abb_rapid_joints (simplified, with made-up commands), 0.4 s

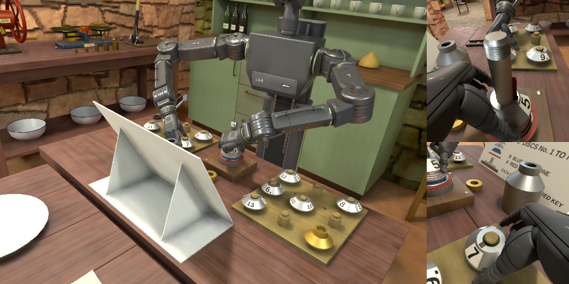R joints 64 70 -91 108 105 -27 4, 458 -199 794, -22 48 -85, 91 42 0, 59, tips 12 -9 104, 13 88 104, 6 37 62, -8 34 55, -18 33 50. L joints 81 32 -98 84 130 -54 -28, 468 10 843, -50 -17 -85, -32 95 0, 48, tips 12 2 105, 13 -80 106, 5 -38 53, -8 -35 47, -18 -35 43. Torso joints 649. Base. Camera 1342 441 1346, -78 -45 -45, -53 84 8
T_ROB_R: MoveAbsJ [64.0,69.8,-90.5,107.5,104.9,-27.0,4.2], v10, fine, tool0;
T_ROB_R: g_MoveTo 58.5;
T_ROB_R: Set_thumb [12.4,-9.1,103.7];
T_ROB_R: Set_index [12.8,87.6,104.3];
T_ROB_R: Set_middle [5.6,36.6,62.4];
T_ROB_R: Set_ring [-8.2,33.5,55.5];
T_ROB_R: Set_little [-18.0,32.9,49.7];
T_ROB_L: MoveAbsJ [80.6,31.6,-98.0,83.9,129.7,-53.5,-27.6], v10, fine, tool0;
T_ROB_L: g_MoveTo 48.2;
T_ROB_L: Set_thumb [12.3,1.7,105.2];
T_ROB_L: Set_index [12.6,-80.4,106.2];
T_ROB_L: Set_middle [5.3,-37.8,53.1];
T_ROB_L: Set_ring [-7.9,-34.9,47.2];
T_ROB_L: Set_little [-18.3,-34.9,43.0];
Set_torso [648.6];
Set_base [0.0,0.0,0.0];

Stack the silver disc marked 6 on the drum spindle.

T_ROB_R: g_MoveTo 58.4;
T_ROB_R: Set_thumb [12.5,-8.6,103.7];
T_ROB_R: Set_index [12.8,87.8,104.7];
T_ROB_R: Set_middle [5.6,36.6,62.5];
T_ROB_R: Set_ring [-8.2,33.6,55.6];
T_ROB_R: Set_little [-17.6,32.9,48.9];
T_ROB_L: MoveAbsJ [80.9,30.7,-96.7,80.1,130.8,-56.6,-29.2], v40, fine, tool0;
T_ROB_L: g_MoveTo 53.2;
T_ROB_L: Set_thumb [12.3,7.1,104.1];
T_ROB_L: Set_index [12.6,-84.9,105.0];
T_ROB_L: Set_middle [5.3,-37.3,56.6];
T_ROB_L: Set_ring [-7.9,-34.4,50.7];
T_ROB_L: Set_little [-18.3,-34.4,45.0];
